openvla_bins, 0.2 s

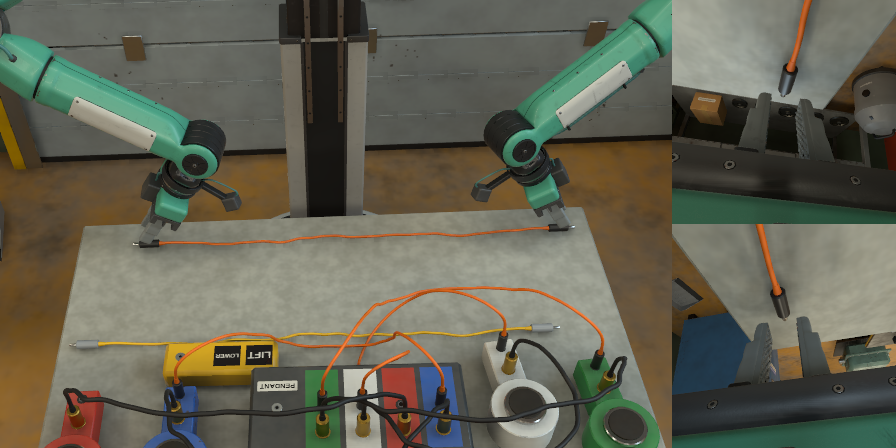R -319 9 1446, -52 60 61, 5 73 -68, 24. L 388 -18 1470, 53 56 63, -5 -73 69, 24. Base. Camera 1108, 0 -68 -73

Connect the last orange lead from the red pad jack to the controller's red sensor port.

128 137 137 128 127 128 55 128 136 137 128 128 128 55 128 128 128
